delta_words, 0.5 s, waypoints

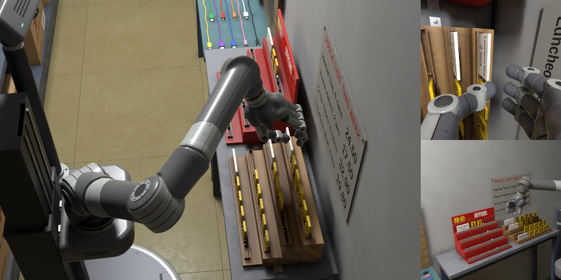R 182 1261 1175, 47 88 4, 88 -47 7, 12, tips 0 -5 172, 30 31 178, 0 31 179, -30 31 178. Camera 1448, -2 73 68, 100 2 0

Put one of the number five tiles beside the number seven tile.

R right 11 down 31 near 90 tipnear 1 tipleft 2 close 1t500500500i500500500m500500500
